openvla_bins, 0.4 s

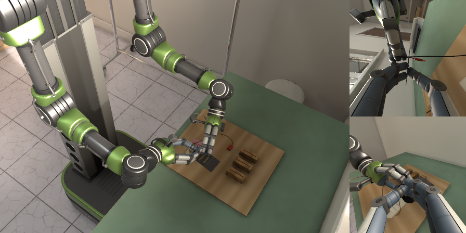R 70 112 1076, 90 4 43, 25 76 -60, 0, tips 0 -4 145, 12 2 147, -12 1 147. L 105 119 1104, -26 77 -59, -6 59 80, 0, tips 0 6 145, 12 -7 146, -12 -7 146. Base. Camera 1865, 1 -63 -78

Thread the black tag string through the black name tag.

128 128 128 128 128 128 0 128 127 128 128 129 128 128 129 128 128 128 128 128 128 128 1 128 128 128 128 128 128 128 128 128 128 128 128
